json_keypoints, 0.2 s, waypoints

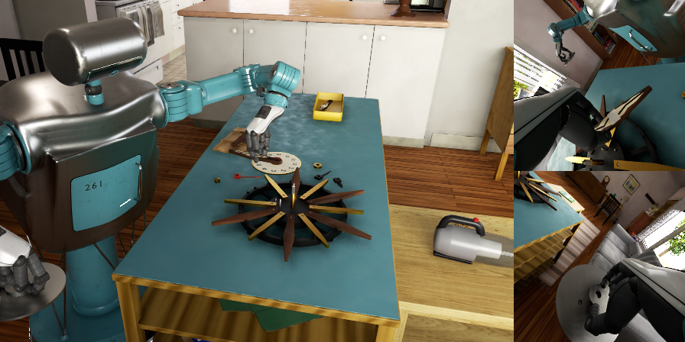R 519 -342 163, 1 0 -100, 91 42 0, 20, tips 15 22 107, 18 69 108, 6 45 62. L 438 317 140, 9 0 -100, -8 100 0, 8, tips 15 -31 123, 16 -63 125, 7 -45 62. Base. Camera 1141 -481 655, -59 66 -47, 74 67 1
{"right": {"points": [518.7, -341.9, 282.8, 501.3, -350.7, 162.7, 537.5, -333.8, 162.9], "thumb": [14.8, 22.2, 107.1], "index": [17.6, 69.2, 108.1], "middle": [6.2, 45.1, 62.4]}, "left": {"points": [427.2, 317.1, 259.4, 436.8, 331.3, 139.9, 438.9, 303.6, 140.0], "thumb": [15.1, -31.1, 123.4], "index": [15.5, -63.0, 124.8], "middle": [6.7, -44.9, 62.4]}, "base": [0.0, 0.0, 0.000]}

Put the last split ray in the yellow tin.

{"right": {"points": [518.5, -341.6, 283.6, 507.8, -347.2, 163.6, 530.5, -336.6, 163.7], "thumb": [16.0, 32.9, 103.1], "index": [19.1, 55.7, 102.0], "middle": [6.2, 44.4, 62.5]}, "left": {"points": [426.9, 317.5, 259.5, 436.9, 327.8, 140.0, 438.4, 307.9, 140.1], "thumb": [17.3, -53.3, 114.9], "index": [19.3, -38.9, 115.0], "middle": [6.7, -44.9, 62.3]}, "base": [-4.3, 6.9, 0.004]}
